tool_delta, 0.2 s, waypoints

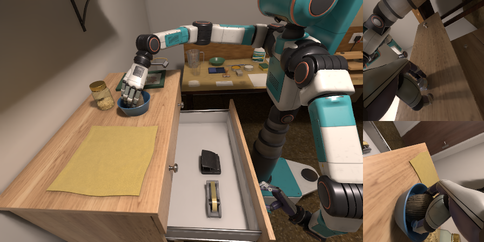R -221 361 573, -44 90 3, -7 0 -100, 65, tips 14 7 123, 21 87 123, 4 87 123, -13 82 120, -28 82 106. L 264 730 327, -100 5 7, -4 42 -91, 44, tips 16 -19 122, 22 -78 123, 4 -77 122, -12 -73 120, -28 -76 107. Camera 796, -5 65 76, 100 8 0

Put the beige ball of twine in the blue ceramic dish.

R501499502501500501486t500531493i499482500m500489499r500496500l500500500 L501499502500500500518t499506500i499495500m500480499r500490500l501492498
